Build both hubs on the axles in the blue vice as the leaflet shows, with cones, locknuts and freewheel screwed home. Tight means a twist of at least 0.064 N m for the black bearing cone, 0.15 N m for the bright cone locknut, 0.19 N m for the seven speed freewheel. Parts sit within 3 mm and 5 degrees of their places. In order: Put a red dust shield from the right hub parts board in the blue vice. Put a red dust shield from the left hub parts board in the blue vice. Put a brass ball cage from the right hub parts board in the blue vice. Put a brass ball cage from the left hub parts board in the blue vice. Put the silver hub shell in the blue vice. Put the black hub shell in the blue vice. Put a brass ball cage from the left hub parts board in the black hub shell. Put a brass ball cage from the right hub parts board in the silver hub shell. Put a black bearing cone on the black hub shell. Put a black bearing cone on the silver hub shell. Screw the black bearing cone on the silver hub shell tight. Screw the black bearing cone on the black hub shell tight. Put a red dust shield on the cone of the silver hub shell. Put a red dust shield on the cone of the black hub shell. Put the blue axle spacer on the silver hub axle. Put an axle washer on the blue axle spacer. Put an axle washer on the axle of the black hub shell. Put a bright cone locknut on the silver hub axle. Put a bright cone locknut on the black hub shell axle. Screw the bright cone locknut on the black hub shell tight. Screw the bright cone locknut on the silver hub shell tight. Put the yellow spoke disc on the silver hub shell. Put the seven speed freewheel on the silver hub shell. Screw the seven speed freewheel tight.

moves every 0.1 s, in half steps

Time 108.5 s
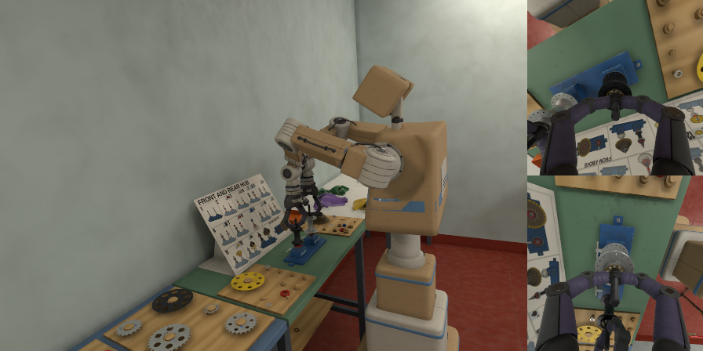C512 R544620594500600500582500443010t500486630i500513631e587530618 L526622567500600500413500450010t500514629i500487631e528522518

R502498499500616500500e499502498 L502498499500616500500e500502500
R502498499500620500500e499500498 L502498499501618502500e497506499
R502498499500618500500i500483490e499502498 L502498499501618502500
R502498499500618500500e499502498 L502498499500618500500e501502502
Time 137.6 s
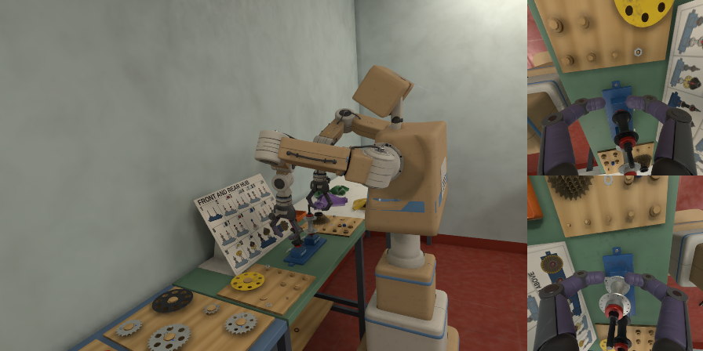C512 R557620610493599508571511431026t500477630i500520630e598522632 L513623540497599510420491559027t500523629i500479630e511527488

R547524534496538498500t500501500i500499500 L465530399493492497500t500499500i500501500
R548526536496538498500t500504499i500496499 L466530398494490499500t500496499i500504499
R547526534496538498500t500500501i500502502 L466528401494492499500t500499501i500498502
R546524535496538500500 L466528398494492499500t500500501
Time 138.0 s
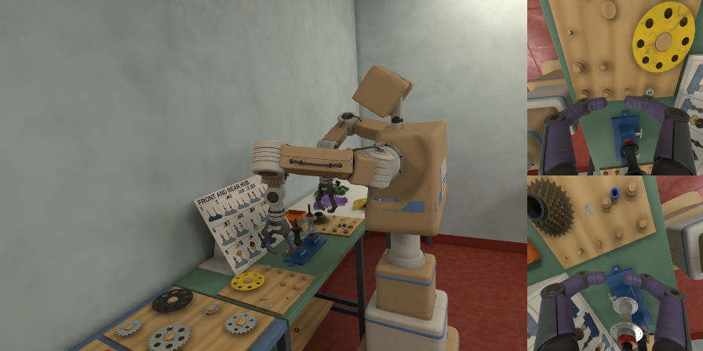C512 R566626617496600507550508414022t500480629i500518630e603527641 L506630519498600506417495555022t500520629i500481630e508532470

R546524535496538500500t500499501i500503501 L465530399494492499500
R547526537494538499500 L466530398494492499500
R548526536496538498500 L465530399493492497500e510538425
R547526534496538498500 L468528404494492499500e514542432
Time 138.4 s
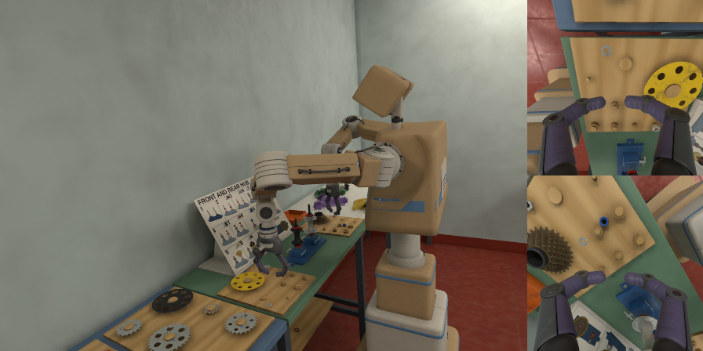C512 R576631624498600505525505403025t500479630i500520630e611532649 L498636498500600503413498550025t500521630i500480631e509538453

R545524533497536499500e537518529 L473524416494492499500e514532447
R546526535496536500500e541518528 L480522435496494500500e511526465
R547524537496538500500 L487522461e507522484
R545524533494536499500 L495520482498498501500e500516496
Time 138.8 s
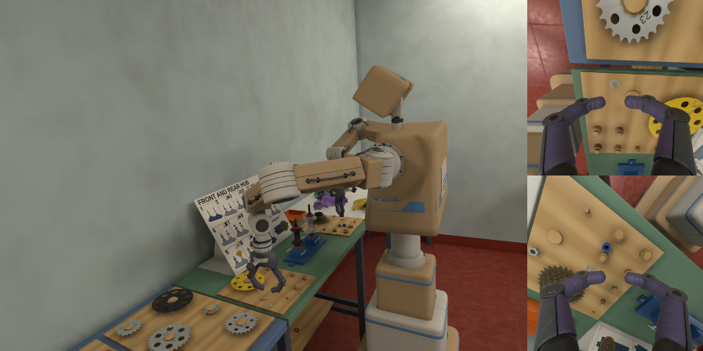C512 R585637631499600502499502400025t500479630i500520630e620536655 L494642486500600501412500547025t500521630i500479631e512544444

R540522529496532498500 L500512496e495510503
R527522521497524499500e530530517
R517520513e518532510 L503498501
R510518505500504500500e509528506
